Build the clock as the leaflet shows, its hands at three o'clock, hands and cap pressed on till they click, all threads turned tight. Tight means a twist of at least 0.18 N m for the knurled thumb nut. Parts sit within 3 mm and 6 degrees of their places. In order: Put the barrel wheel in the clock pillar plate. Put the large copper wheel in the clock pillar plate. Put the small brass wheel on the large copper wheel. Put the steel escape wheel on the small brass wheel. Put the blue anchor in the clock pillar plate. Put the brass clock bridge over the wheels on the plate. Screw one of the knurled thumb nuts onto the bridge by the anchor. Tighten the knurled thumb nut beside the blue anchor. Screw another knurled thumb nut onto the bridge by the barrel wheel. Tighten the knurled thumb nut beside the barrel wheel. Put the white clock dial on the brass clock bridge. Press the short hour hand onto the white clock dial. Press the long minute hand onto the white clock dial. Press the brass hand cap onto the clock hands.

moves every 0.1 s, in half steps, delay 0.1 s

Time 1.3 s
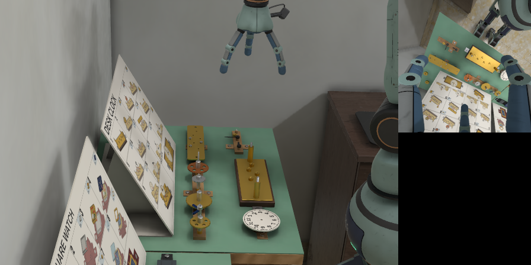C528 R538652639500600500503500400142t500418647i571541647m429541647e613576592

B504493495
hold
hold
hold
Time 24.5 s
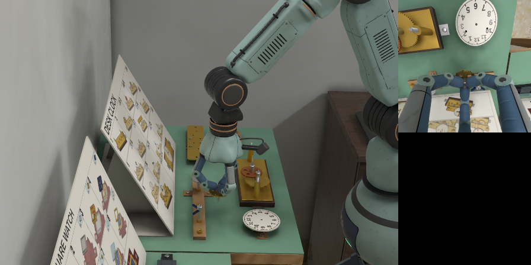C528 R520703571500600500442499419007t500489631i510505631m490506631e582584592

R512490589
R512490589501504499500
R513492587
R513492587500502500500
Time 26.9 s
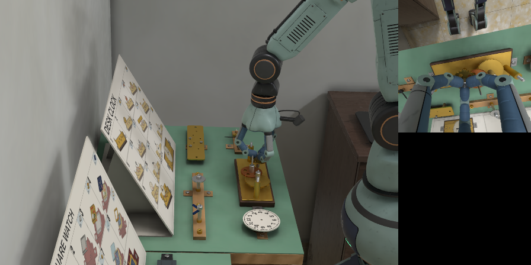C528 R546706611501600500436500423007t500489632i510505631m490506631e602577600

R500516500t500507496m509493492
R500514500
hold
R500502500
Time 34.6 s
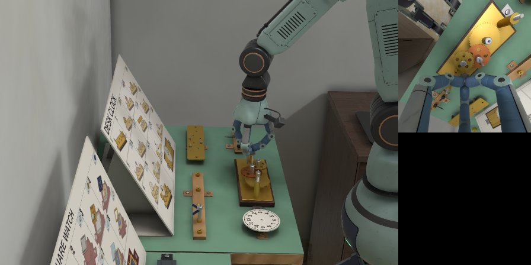C528 R540703617500600500402500481006t500490633i509505632m490506633e598578601

R504514496
R501516499
R499516499
R500512500
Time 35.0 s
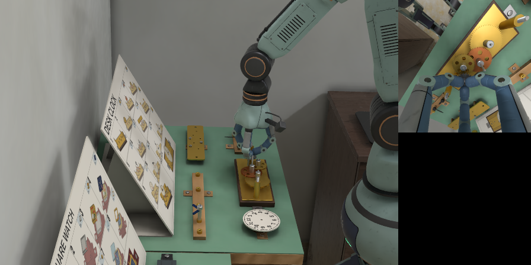C528 R541706616500600500402500481006t500490633i509505632m490506633e597578601

R500506500t500504497i495497496m506496495
R500502500t500503498i496498497m505497496
hold
hold
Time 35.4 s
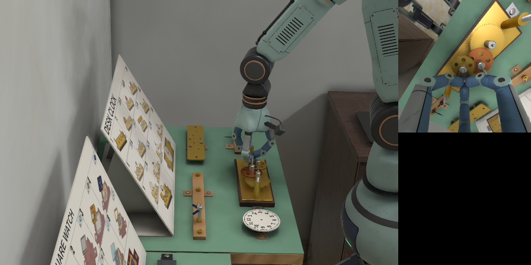C528 R541708616500600500402500481006t500490633i509505632m490506633e595579602

Rt500502499i498499499m503498498
Rt500499500i499500500m501500500
Rt500498500i502501500m498501500
Rt500495500i504502500m496502500
Rt500494500i506503500m494503500
Rt500495500m496502500
Rm498501500
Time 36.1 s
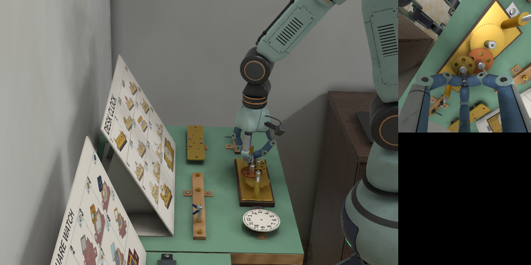C528 R541708616500600500402500481014t500485633i512507632m486508632e595579602

hold
R500494500
R500484500
R500472500500506500500
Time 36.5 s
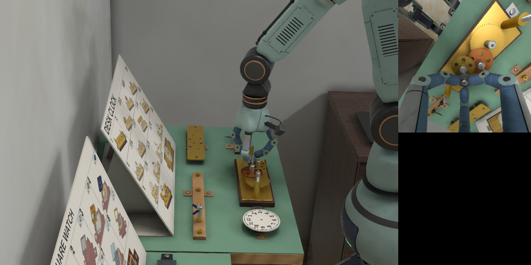C528 R541707616500600500402500481019t500482633i515508632m485509633e596579602

R500460500500514500500
R497452495500532500500
R494452486500558500500
R483464471500574500500
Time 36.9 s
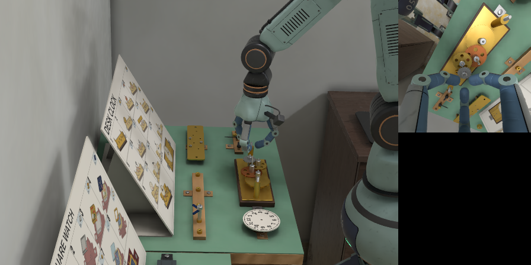C528 R540699616500600500400500493019t500482633i515508632m485509633e602577600

R473482455500578500500
R463494440500580500500
R458498427499582499500
R453500420497580500500
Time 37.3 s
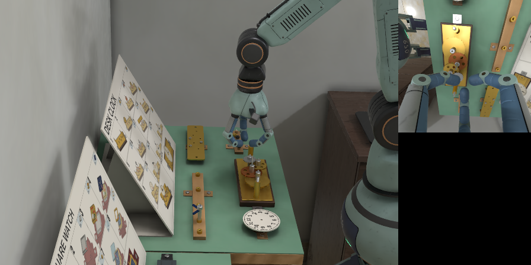C528 R535694606500600501413500549019t500482633i515508632m485509633e603577600

R451500416499582501500
R453500418499582501500
R453500418499580501500
R451500416499580501500
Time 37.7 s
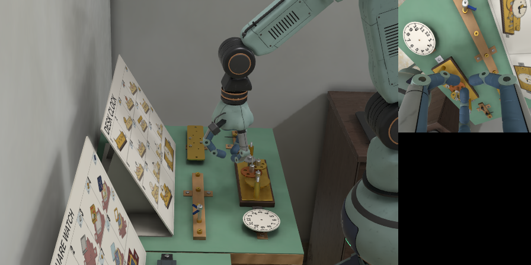C528 R525694589500600501457500590019t500482633i515508632m485509633e594579598

R451502416500582500500
R455502422499582501500
R459500431499580501500
R467508447499578501500
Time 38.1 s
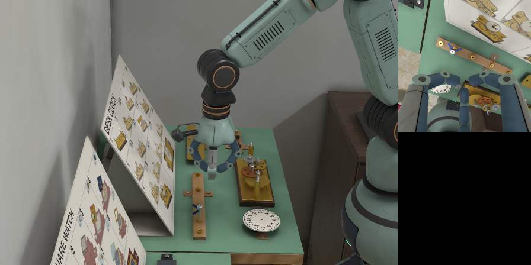C528 R514694571500600501516499599019t500482633i515508632m485509633e583583593

R478526462499580501500
R487536478499564501500
R494536492499532501500
R499528499500512500500
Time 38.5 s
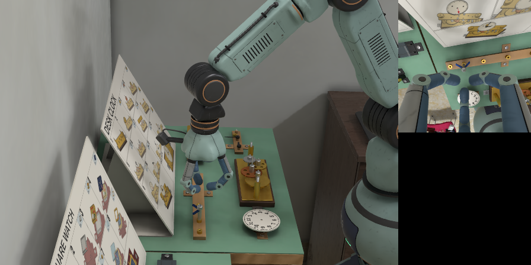C528 R509699562500600500566500575019t500482633i515508632m485509633e576588589

R500514500
hold
hold
hold
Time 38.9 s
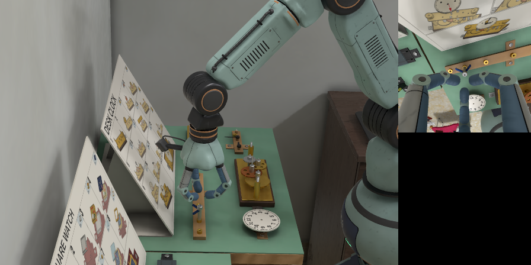C528 R509702561500600500570500572019t500482633i515508632m485509633e574589588

R500512500
R499524501
R499528501
R500526500
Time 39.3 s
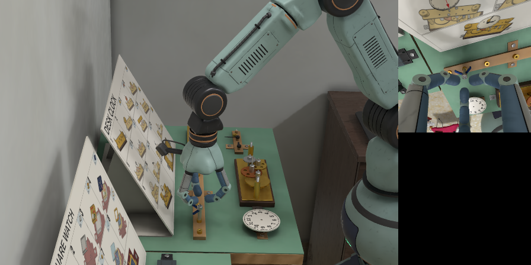C528 R509706561500600500570500572019t500482633i515508632m485509633e573590588

R500520500
R500514500
R500508500
hold
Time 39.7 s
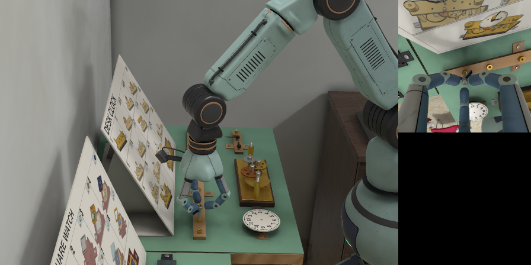C528 R509710561500600500569500572019t500482633i515508632m485509633e571591587

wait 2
Rt500506500i496498500m504498500
hold
Rt500505500i496498500m504498500
Rt500505500i496498500m505498500
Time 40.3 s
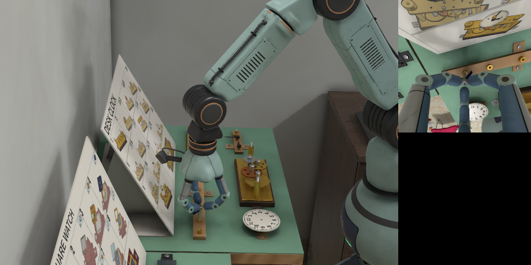C528 R509710561500600500569500572013t500487633i513507633m487507633e571591587

Rt500504500i496498500m504498500
Rt500505500i496498500m504497500
Rt500501498i498499498m502498498
Rt500502497i495497496m505497496
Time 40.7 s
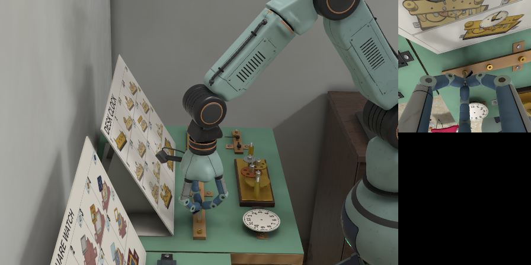C528 R509710561500600500569500572006t500491633i510506634m490506634e571591587

R500496500i495497495m505497495
R500486500t500504498
R500474500t500504497i494497495m506497495
R500464503t500505497i493497495m507497495
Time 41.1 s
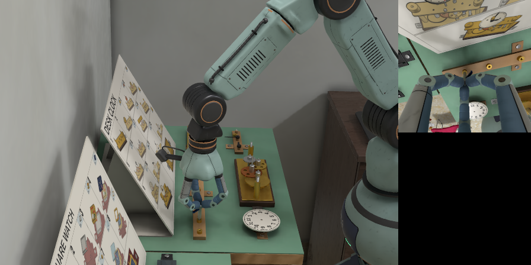C528 R509708561500600500569500572006t500490633i510505633m490505633e571591587

R503464511499494499500i493496495
R509474526499486499500
R514488547500474500500
R516496566500462500500
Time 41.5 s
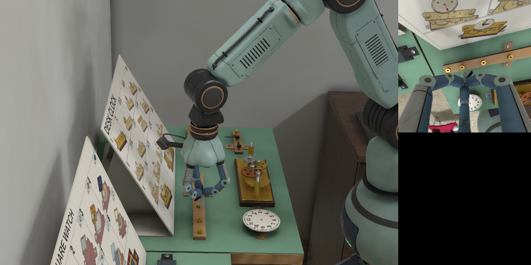C528 R510702564500600500566500575006t500490633i510505633m490506633e576588589

R520498580500454500500
R523498585500452500500
R525498586501452501500
R525500586501450501500
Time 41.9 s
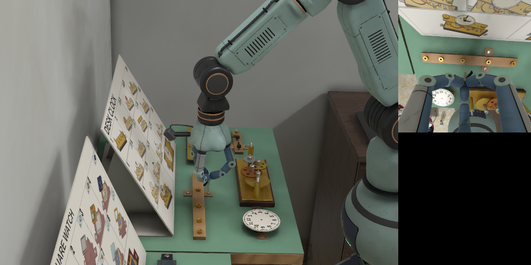C528 R514701580500600499539501592006t500490633i510505633m490506633e581584595

R522500587500450500500
R522498587501452499500
R525498586501452499500
R526500585503452500500
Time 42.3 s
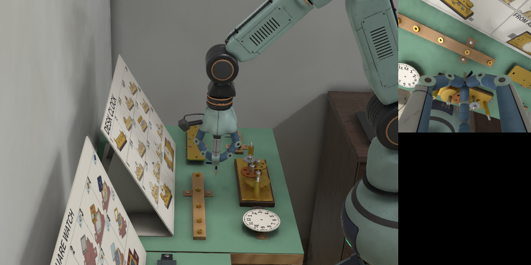C528 R519701600500600499503501600006t500490633i510505633m490506633e586582600

R533500580501452501500
R546498571500452500500
R563498556501460499500
R576500535503476500500
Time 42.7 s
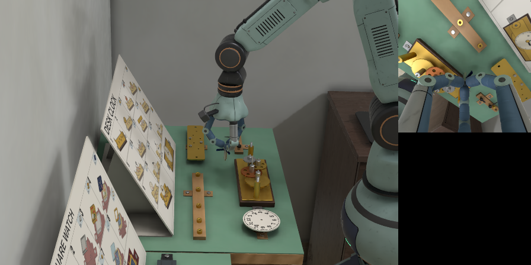C528 R527700617500600499468501595006t500490633i510505633m490506633e591580603

R570500517
R557500508501498499500
R534500504
hold
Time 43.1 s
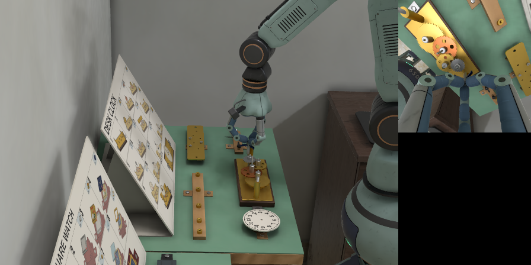C528 R541700622500600500458500591006t500490633i510505633m490506633e601577601

hold
hold
R500506500500496500500
R501510499500494500500
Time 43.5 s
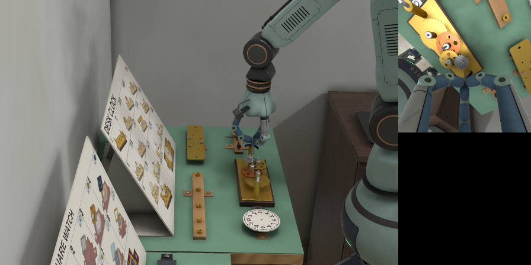C528 R543700623500600500458500591006t500490633i510505633m490506633e601577601

R500516497
R499520499
R499522501
R500518500
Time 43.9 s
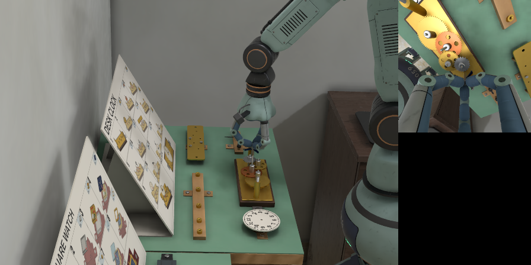C528 R543704622500600500455500589006t500490633i510505633m490506633e599578601

R500514500
R500512500
R500508500
hold
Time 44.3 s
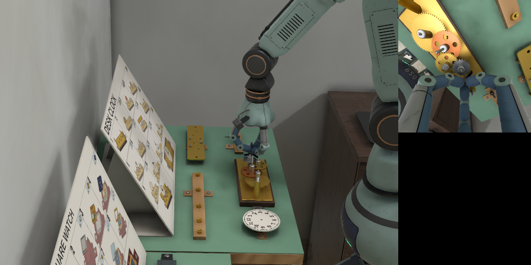C528 R543707622500600500455500589006t500490633i510505633m490506633e596578602

hold
Rt500504497i494497495m505497496
Rt500501499i498499499m502499499
Rt500499500i501501500m499501500
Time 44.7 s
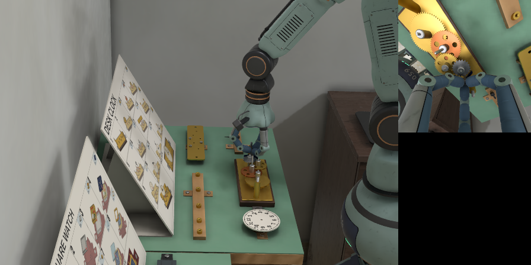C528 R543708622500600500455500589006t500490633i510505633m490506633e596579602

Rt500496500i503502500m497502500
Rt500494500i505503500m495503500
Rt500494500
Rt500496500
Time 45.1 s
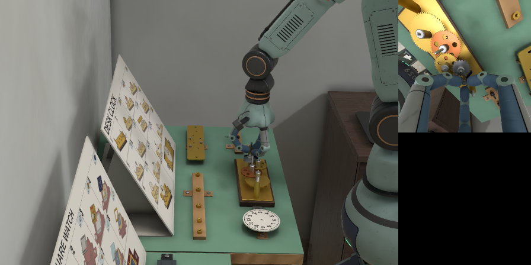C528 R543707622500600500455500589014t500485633i513507633m487508633e596579602

hold
hold
R501492501
R501482501
R500476500
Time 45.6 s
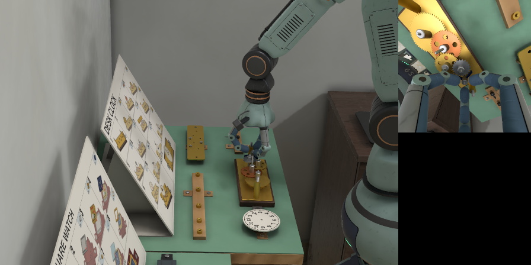C528 R543707622500600500455500589019t500483633i515508633m485509633e596578602

R500470500
R500458500
R500450500
R500456500
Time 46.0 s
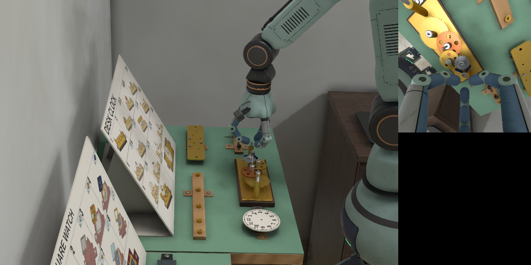C528 R543700622500600500455500589019t500483633i515508633m485509633e602577600

R500468500
R500484500
hold
hold
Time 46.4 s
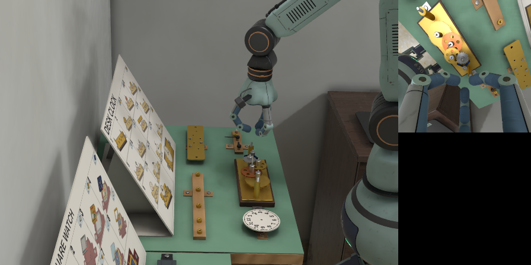C528 R543693622500600500455500589019t500483633i515508633m485509633e607576599

Rm499500500
Rt500492506i507504506m493504506
Rt500476514i524514515m476514515
Rt500455515i540523515m460523515
Rt500450508i546527507m454527507
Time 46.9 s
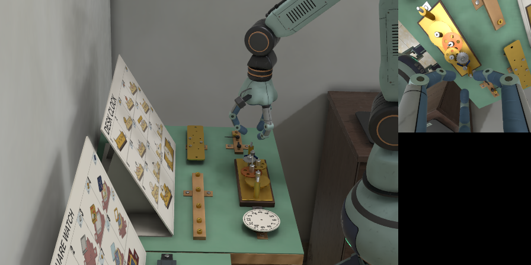C528 R543693622500600500455500589051t500467643i529517644m471517644e607576599

Rt500461500i531518500m469518500
Rt500478497i519511497m481511497
Rt500491498
Rm496502499
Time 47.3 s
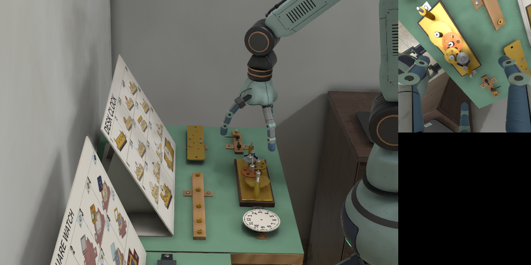C528 R543693622500600500455500589142t500419647i569540647m431540647e607576599

hold
R497498500500496500500t500506501i495497500m505497500
R493490505500482500500t500513500i489494500m511494500
R488482511500466500500
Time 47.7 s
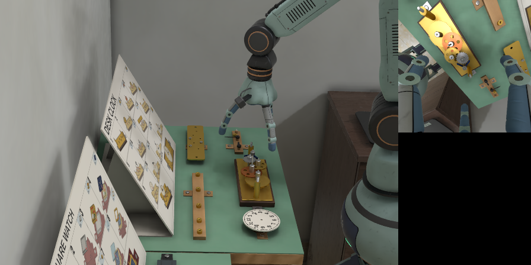C528 R543692623500600500453500588141t500421647i568539647m432539647e607576599

R474486520500458500500t500509499i491495499m509495499
R459498531500458500500t500506499i491495499m509495499
R440504546500458500500t500505500i490494500m509494500
R428506556500458500500t500505500i490494500m510494500
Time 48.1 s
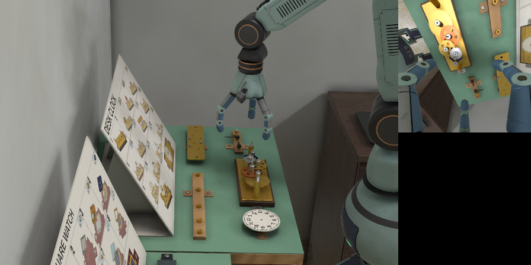C528 R536690628500600500428500569113t500434646i555532646m445532646e603577600

R424506561500460500500t500507500i489494500m511494500
R423506560501458501500t500508500i490494500m510494500
R423506560500458503500t500508500i496498500m504498500
R427508558500458503500t500508500i496498500m504498500
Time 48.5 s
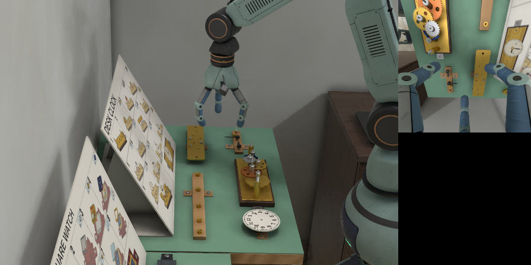C528 R519691641501600500410501543089t500443647i543525647m457525647e587582607

R438518552501458501500t500508500
R447532541501458501500t500498500i497498500m503498500
R462550528501458501500t500503500i492495499m508495499
R480560517501462501500t500502500i498499500m502499500
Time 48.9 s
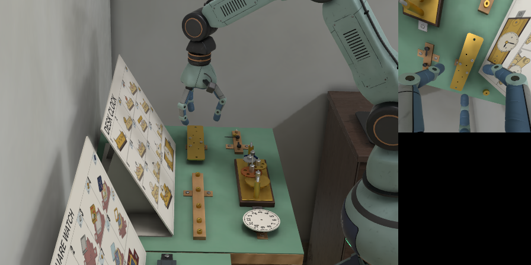C528 R506697651500600499401501513081t500448647i540523647m460523647e573590615

R491554508501476501500t500507499i495497499m505497499
R497538503t500501500i502501500m498501500
R500520500t500502500i503502500m497502500
R501506499500500500500
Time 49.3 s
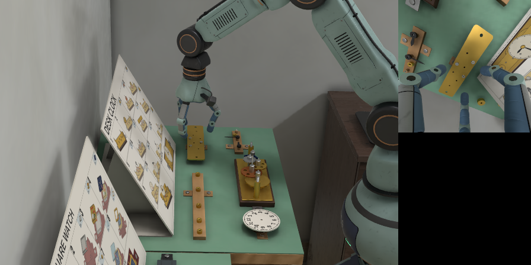C528 R504707653500600500400500498072t500452646i537521646m463521646e567595619

hold
hold
R500514500
R500528500
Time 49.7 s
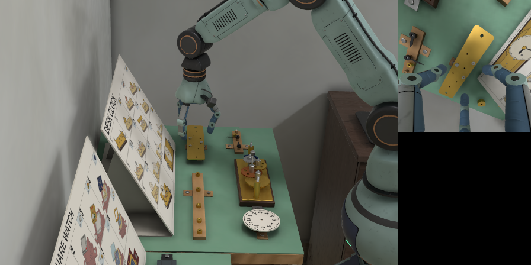C528 R504708653500600500400500498076t500453646i539523646m460523646e567595619

R500534500
R501534499
R501526499
R500518500
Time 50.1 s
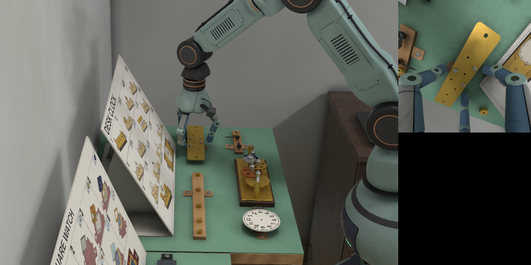C528 R504715653501600500400501498076t500453646i539523646m460523646e564598620

R500508500
hold
R500500500
hold
Rt500508500i495497500m505497500
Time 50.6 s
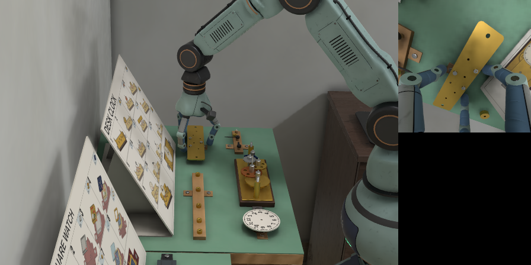C528 R504717653500600500400500498076t500453646i539523646m460523646e563598620

Rt500503502
Rt500503502
Rt500504502
Rt500506501i497498501m502499501
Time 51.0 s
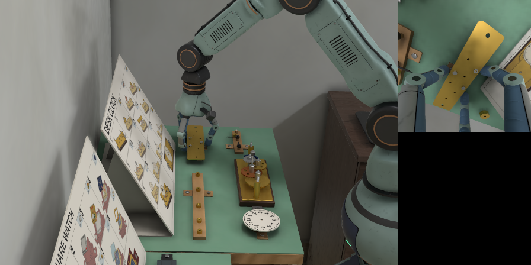C528 R504717653500600500400500498067t500458648i535521646m464521646e563599620

Rt500507500m503498501
Rt500508500i497497501m503497501
Rt500508499i497497500m503496500
Rt500508499i498496499m503496499
Ri499496499m502496499
Ri501496499m500496499
Ri502496499m498496499
hold
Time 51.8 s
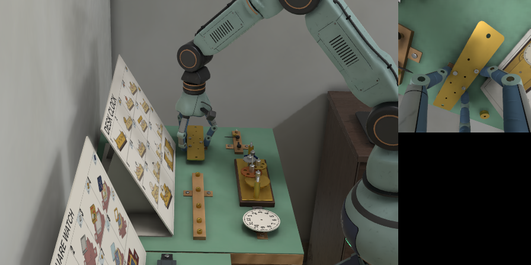C528 R504717653500600500400500498062t500463649i534520647m466520647e563598620

R500498500
R500490500
R500476500
R500460500
R500446500
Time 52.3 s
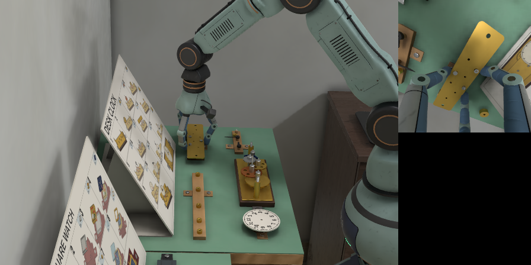C528 R504714653500600500400500498063t500463649i535521647m465521647e564598620

R501430499
R505418494
R519426479
R531442463
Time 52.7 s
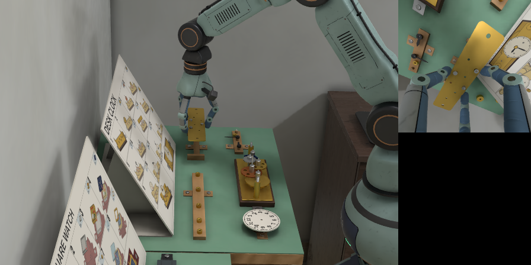C528 R505700652500600500400500498063t500463649i535521647m465521647e570592617

R544466445
R553484432
R558494423
R563498417
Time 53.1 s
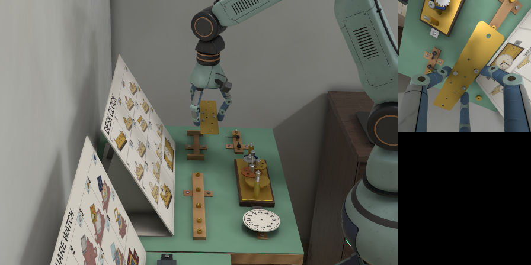C528 R514692641500600500400500498063t500463649i535521647m465521647e582584609

R566498417
R568498416
R563498417
R559498422
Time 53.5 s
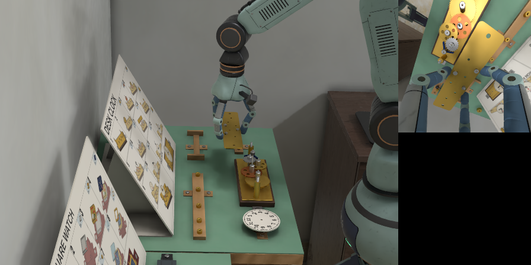C528 R528692623500600501400500498063t500463649i535521647m465521647e596578602

R548500438
R534504456
R521514473
R509522487
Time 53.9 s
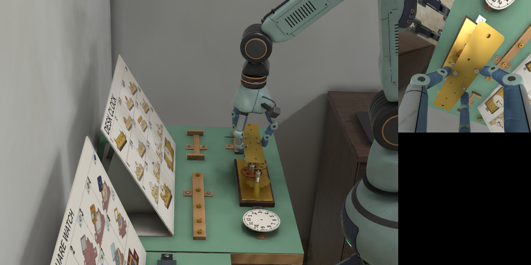C528 R539692609500600501400500498063t500463649i535521647m465521647e607576600

R501516496
R500504500
hold
hold
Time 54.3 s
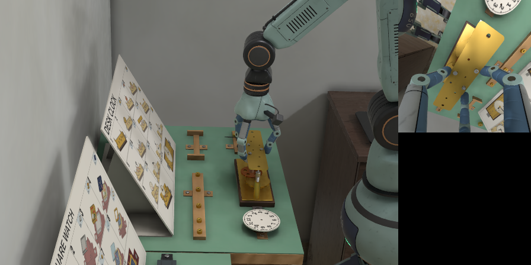C528 R540695607500600500400500498063t500463649i535521647m465521647e606576600

R500508500
R500518500
R500522500
R500522500
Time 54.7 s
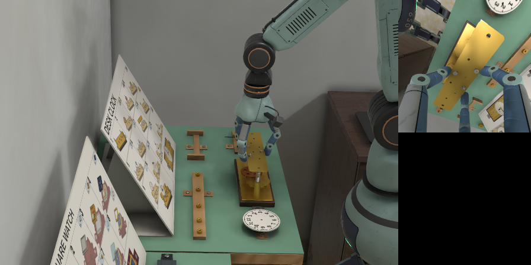C528 R540697607500600500400500498063t500463649i535521647m465521647e605576600

R500520500
R500520500
R500516500
R500512500
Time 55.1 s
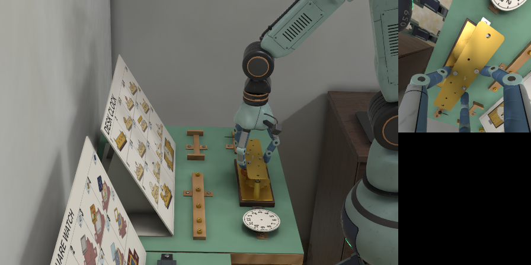C528 R540702607500600500400500498063t500463649i535521647m465521647e601577600

R500510500
R500510500
R500506500
hold
